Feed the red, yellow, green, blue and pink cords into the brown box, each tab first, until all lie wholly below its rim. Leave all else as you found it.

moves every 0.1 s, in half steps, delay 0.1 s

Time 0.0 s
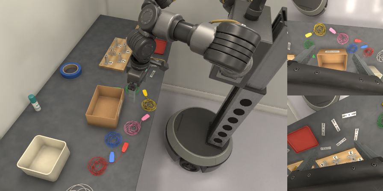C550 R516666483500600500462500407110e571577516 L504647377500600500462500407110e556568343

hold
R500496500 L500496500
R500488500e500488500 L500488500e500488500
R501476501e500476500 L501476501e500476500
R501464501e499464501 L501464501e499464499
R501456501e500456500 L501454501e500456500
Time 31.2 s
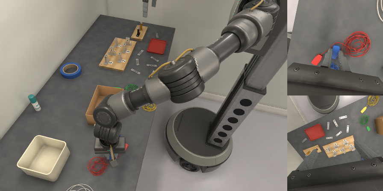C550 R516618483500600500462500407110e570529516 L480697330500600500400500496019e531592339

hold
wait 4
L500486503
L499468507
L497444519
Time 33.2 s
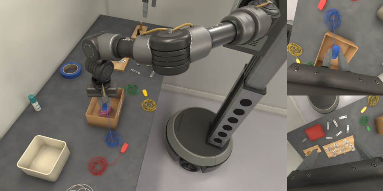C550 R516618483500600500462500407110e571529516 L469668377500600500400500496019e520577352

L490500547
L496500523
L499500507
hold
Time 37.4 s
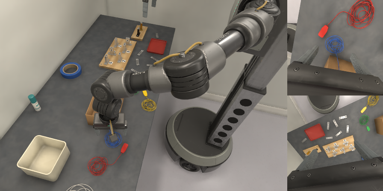C550 R516618483500600500462500407110e571529516 L479685349500600508400500496096e533584336

hold
hold
hold
L500500500
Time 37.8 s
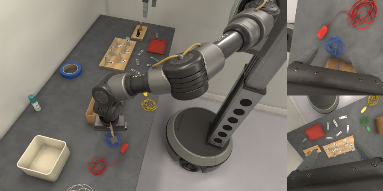C550 R516618483500600500462500407110e571529516 L479686349499600509400500496096e532586337

L500506500
L503518503
L504530504
L503540506
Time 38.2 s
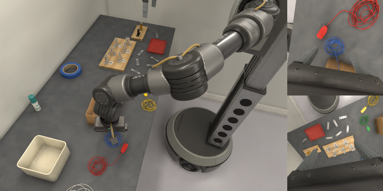C550 R516618483500600500462500407110e571529516 L479689349500600508400500496096e532586337

L502540504
L500536503
L500524500
hold
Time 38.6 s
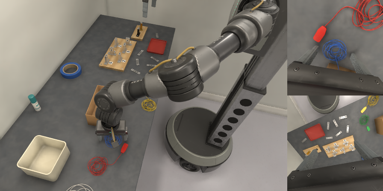C550 R516618483500600500462500407110e571529516 L479696350500600508400500496096e531591339

L501502501500500500460
L501502501500500500460
L501502501500500500460
L500502500500500500460
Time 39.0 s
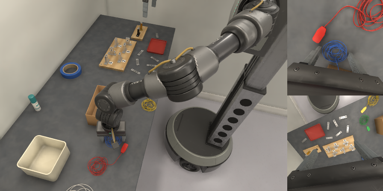C550 R516618483500600500462500407110e571529516 L479697350500600508400500496065e530592340

L500502500500500500460
L500502500500500500490
L500502500500500500490
L500502500500500500490
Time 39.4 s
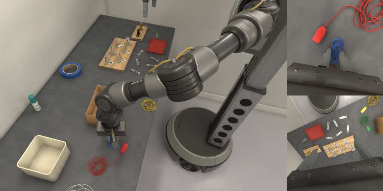C550 R516618483500600500462500407110e571529516 L479697350499600508400500496036e530592340

L503502500500500500490
L500502500500500500490
L500502500500500500484
hold
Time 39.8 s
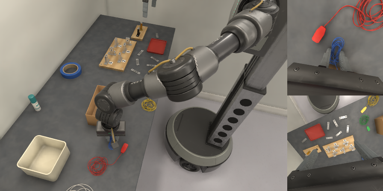C550 R516618483500600500462500407110e571529516 L479697350500600508400500496026e530592340

hold
hold
hold
hold
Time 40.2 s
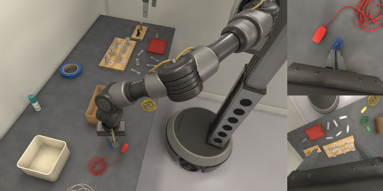C550 R516618483500600500462500407110e571529516 L479697350499600508400500496004e530592340

hold
hold
hold
L500486500500506500500
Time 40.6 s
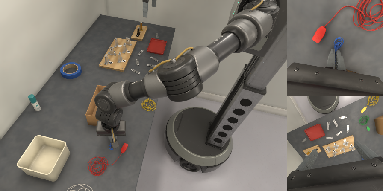C550 R516618483500600500462500407110e571529516 L479697350499600508400500496004e530592340

L500464500501512501500
L500430500503522503500
L501404501503530503500
L500386503504536504500
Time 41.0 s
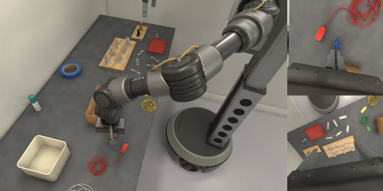C550 R516618483500600500462500407110e571529516 L479685350499599510401498510004e534585336

L500384508504538504500
L494390524502540504500e509452490
L484398545502540504500e493456507
L475406566503540506500e481456521
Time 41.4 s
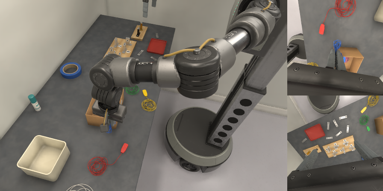C550 R516618483500600500462500407110e571529516 L478663354498599512407494536004e536576333

L473412581503540506500
L471418587503538506500
L472420588503538506500e467448546
L473424584503536506500e468446547
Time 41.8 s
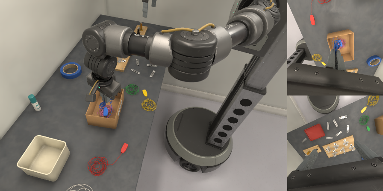C550 R516618483500600500462500407110e571529516 L473648369498599515418490556004e532570337

L474428576503534506500e473442548
L481444560502528504500e479454541
L487462542502520504500
L494482522
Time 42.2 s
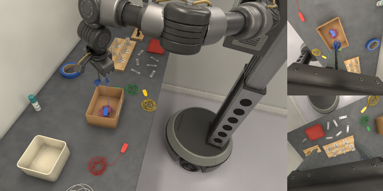C550 R516618483500600500462500407110e571529516 L469634383498599517434486573004e526558348

L496494507
hold
hold
L501500501500502500500
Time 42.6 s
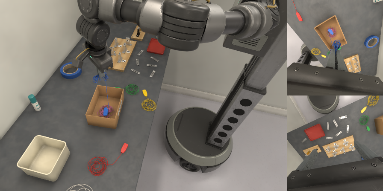C550 R516618483500600500462500407110e571529516 L468634384498598517434485574003e526558349

hold
hold
hold
hold
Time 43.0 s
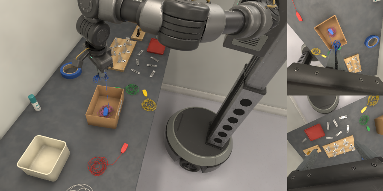C550 R516618483500600500462500407110e571529516 L468634384498598517435486574003e526558349

hold
hold
hold
hold
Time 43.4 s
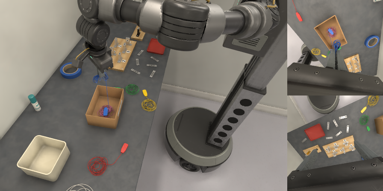C550 R516618483500600500462500407110e571529516 L468634384498598517435486574003e526558349

hold
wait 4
L500512500
L500528500497500500500
L501552499494500500500
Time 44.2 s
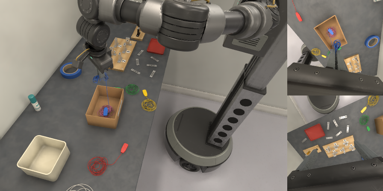C550 R516618483500600500462500407110e571529516 L468636384498599517435486574003e525559349

L500570500493500499500
L500588500493500499500
L499600501492500500500
L500602500492500500500
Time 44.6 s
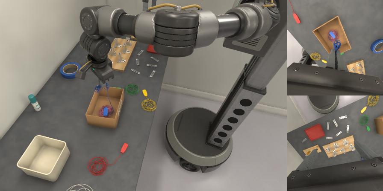C550 R516618483500600500462500407110e571529516 L468653384499599511435491575003e522566351

L501602501490500499500
L501604501490500499500
L500604500490502499500
L500592500492502500500
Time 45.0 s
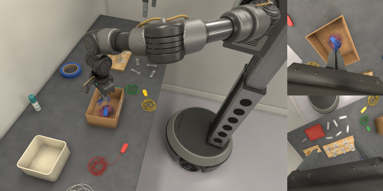C550 R516618483500600500462500407110e571529516 L468674384500600505434496575003e518577357

L501582499492500500500
L503560500494500500500
L501540501497500500540
L500522500497500500500
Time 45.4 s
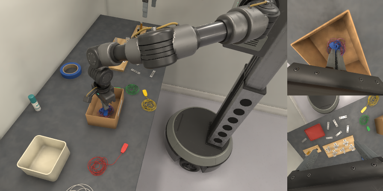C550 R516618483500600500462500407110e571529516 L468688384500600501435500576008e515585362

hold
hold
L501500501
hold
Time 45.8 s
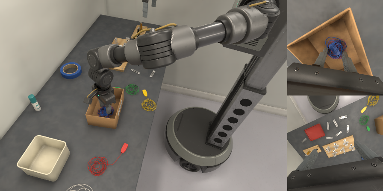C550 R516618483500600500462500407110e571529516 L468689384500600500435500576043e515585363

hold
hold
hold
L500482500
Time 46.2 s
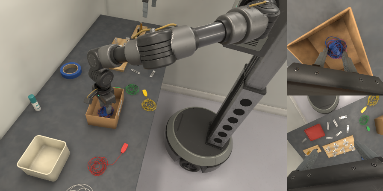C550 R516618483500600500462500407110e571529516 L468689384500600500435500576043e515586363

L500462500
L501434499
L507416493500498500500
L518416468500492500500
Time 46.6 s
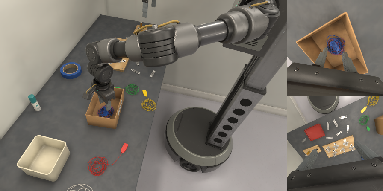C550 R516618483500600500462500407110e571529516 L468680384500600500434500576043e516581361

L534432442500482500500
L548460417501476499500
L555484407501472499500
L557502401499472499500
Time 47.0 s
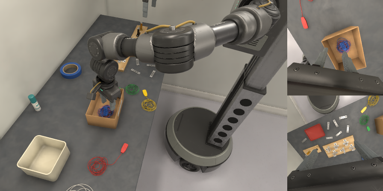C550 R516618483500600500462500407110e571529516 L477668369500600500424499565043e527575343

L557512404499470499500
L555528409500468500500
L551544417500468500500
L543562426500470500500
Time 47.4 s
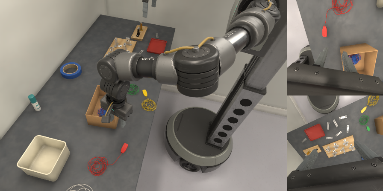C550 R516618483500600500462500407110e571529516 L486672352500600500413500549043e536577333

L534570442500472500500
L523562459500478500500
L513544477500486500500
L505522491500494500500
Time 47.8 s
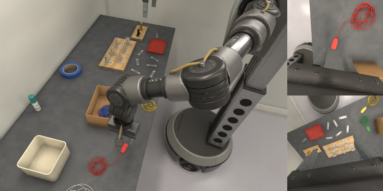C550 R516618483500600500462500407110e571529516 L492685341500600500405500533043e542583327

hold
hold
hold
hold
L500512500500504500500
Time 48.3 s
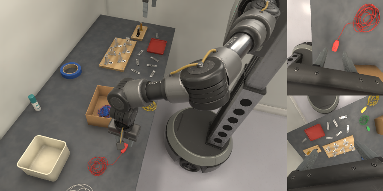C550 R516618483500600500462500407110e571529516 L493686341500600500405500532043e542583327

L500524500500508500500
L501536501500510500500
L500540500500508500500
L501538499
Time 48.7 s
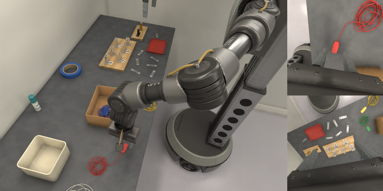C550 R516618483500600500462500407110e571529516 L492691341500600500407500536043e541585329

L501530499500502500500
L501516499
L501504501499500501460
L501500501499500501460
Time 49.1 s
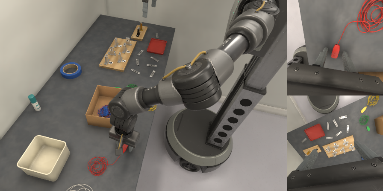C550 R516618483500600500462500407110e571529516 L492697340500600500407500538043e539587331

L501502501500500500460
L500502500500500500462
hold
hold
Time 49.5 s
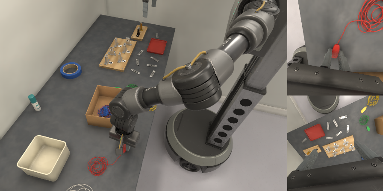C550 R516618483500600500462500407110e571529516 L493697340500600500407500538019e539588331

hold
hold
L499484501
L499462504
L494432513
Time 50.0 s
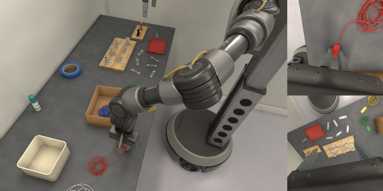C550 R516618483500600500462500407110e571529516 L492695341500600500407500538019e539587330

L488412522
L478400534
L470404548
L457422569e462468533
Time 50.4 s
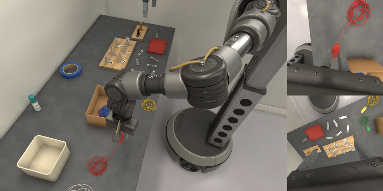C550 R516618483500600500462500407110e571529516 L489676347499600500407499538019e541581328

L446444584
L438470595
L439488598
L440498597
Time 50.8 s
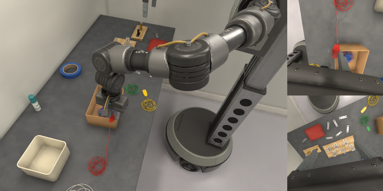C550 R516618483500600500462500407110e571529516 L477668365500600500407500538019e528577341

L444500589
L456500570
L470498548
L484498523
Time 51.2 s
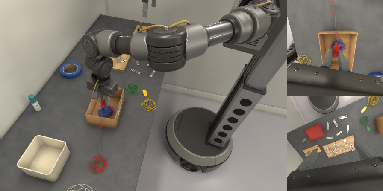C550 R516618483500600500462500407110e571529516 L469668379500600500407500538019e520577352

hold
hold
hold
hold
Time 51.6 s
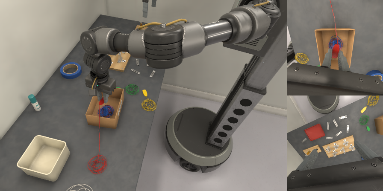C550 R516618483500600500462500407110e571529516 L468668380500600500407500538019e519577355

L500512503
L501530501
L501554499
L500570497e492530515
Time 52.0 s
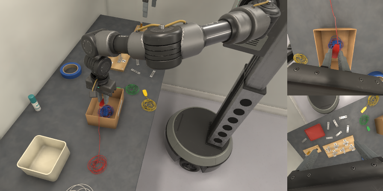C550 R516618483500600500462500407110e571529516 L468672381500600500407500538019e518579356

L500580500
L500578500
L501564501
L500544500501500501519
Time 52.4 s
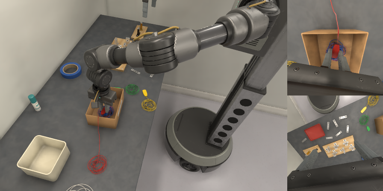C550 R516618483500600500462500407110e571529516 L468689380500600500407500538019e516588360

L500522500
hold
hold
hold
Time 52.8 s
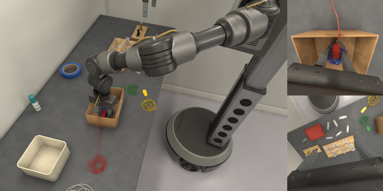C550 R516618483500600500462500407110e571529516 L468692380500600500407500538038e516590361

hold
hold
hold
hold
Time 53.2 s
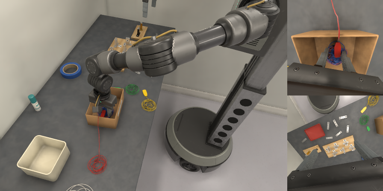C550 R516618483500600500462500407110e571529516 L468692380500600500407500538038e517590361

hold
L501484501
L501464501
L500436500
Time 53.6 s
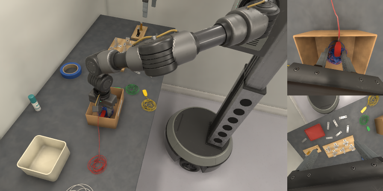C550 R516618483500600500462500407110e571529516 L468689380500600500407500538038e517588360

L500416497499500499540
L500406479499500499540
L500412455497500500540
L499442421497500500540
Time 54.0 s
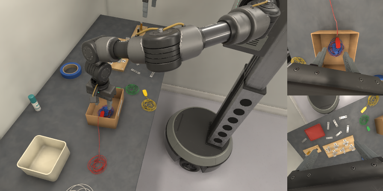C550 R516618483500600500462500407110e571529516 L468674378500600500407500538058e518581356

L498474401497500500532
L497498387496500502500e522494469
L497510387496500502500
L497520390496500502500
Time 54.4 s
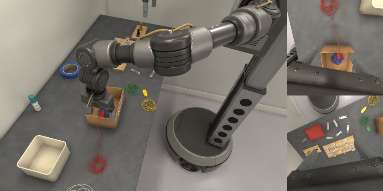C550 R516618483500600500462500407110e571529516 L467669358499600498407500538097e523577349

L499530391496500502500
L499542397494500503500
L498550401493500502500
L497554408
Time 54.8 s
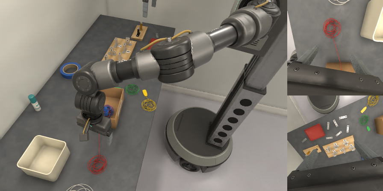C550 R516618483500600500462500407110e571529516 L466676336498600495407500538097e524581346

L497552417496500502500
L498542436
L498528458497500503500
L499514480
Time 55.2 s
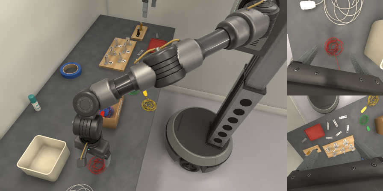C550 R516618483500600500462500407110e570529516 L465686320497600493407500538097e521595354

hold
hold
hold
L500500500
hold
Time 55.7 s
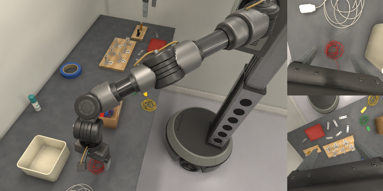C550 R516618483500600500462500407110e570529516 L465686319496600492407500538097e521596354

L503506503499500499494
L505516510
L506528514500500500500
L506538514
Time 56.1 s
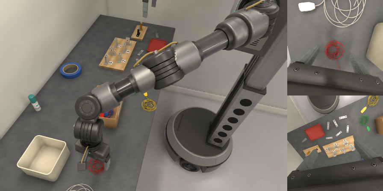C550 R516618483500600500462500407110e570529516 L466690321497600492407500538091e521597354

L505540510
L503538506
L500526503
hold
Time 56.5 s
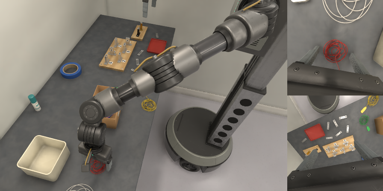C550 R516618483500600500462500407110e570529516 L467697322497600492407500538091e521603357

L500502500500500500460
L501500501500500500460
L501502501500500500460
L500502500500500500460
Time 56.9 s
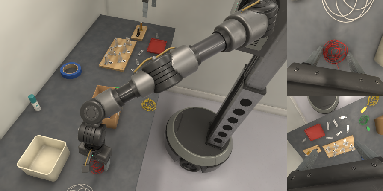C550 R516618483500600500462500407110e570529516 L466697322497600492407500538058e521604357

L501502499500500500490
L500502500500500500490
L500502500500500500490
L503502500499500499460
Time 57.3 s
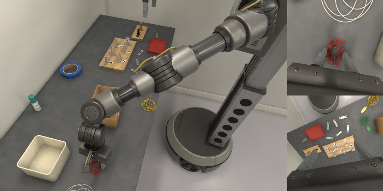C550 R516618483500600500462500407110e570529516 L467697322497600492407500538038e521604358

L500502500500500500490
L500502500500500500490
L501502499500500500495
L500502500500500500495
